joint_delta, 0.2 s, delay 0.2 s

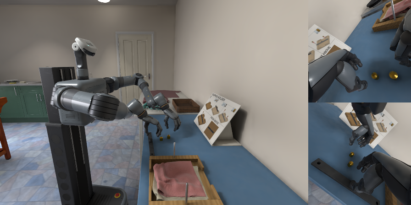R joints 83 47 -96 130 36 -72 100, 458 43 72, 0 0 -100, 96 27 1, 44, tips 17 17 124, 26 77 125, 6 77 125, -15 77 121. L joints 75 75 -93 121 49 -40 59, 574 146 72, 1 0 -100, -91 41 -1, 44, tips 17 -16 123, 26 -77 124, 6 -77 125, -15 -77 121. Torso joints 594. Base. Camera 611 -822 502, -16 96 -25, 99 16 0

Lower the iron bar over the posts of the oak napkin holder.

R500504500507496497503499t500500500i500500501m500500500r500499501 L500504501507498498502501t500500500i500499500m500499500r500500500 B483500485
